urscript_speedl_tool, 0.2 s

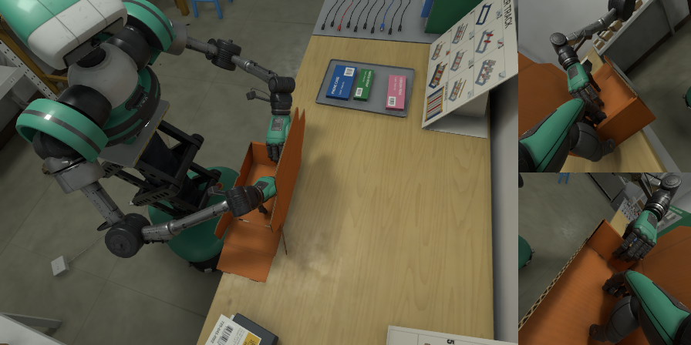R -100 871 419, 14 99 -5, 39 -1 92, 65, tips 15 7 124, 21 87 125, 4 87 125, -12 87 121, -28 89 109. L -66 847 571, 6 98 -16, 29 14 95, 26, tips 15 -28 125, 21 -69 126, 4 -68 126, -12 -66 123, -28 -65 110. Base. Camera 889, -13 85 51, 99 15 0

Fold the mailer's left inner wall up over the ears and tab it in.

speedl(in_tool([0.000, 0.000, 0.000, 0.00, 0.00, 0.00]), a=5) # right
rq_move(122) # right
set_thumb([0.000, 0.000, 0.000]) # right
set_index([0.000, 0.000, 0.000]) # right
set_middle([0.000, 0.000, 0.000]) # right
set_ring([0.000, 0.000, 0.000]) # right
set_little([0.000, 0.000, 0.000]) # right
speedl(in_tool([0.000, 0.000, 0.000, 0.00, 0.00, 0.00]), a=5) # left
rq_move(240) # left
set_thumb([0.007, -0.091, -0.033]) # left
set_index([0.000, 0.061, -0.014]) # left
set_middle([0.000, 0.030, -0.009]) # left
set_ring([-0.001, 0.005, -0.007]) # left
set_little([0.000, 0.000, 0.000]) # left
set_base([0.000, 0.000, 0.00])
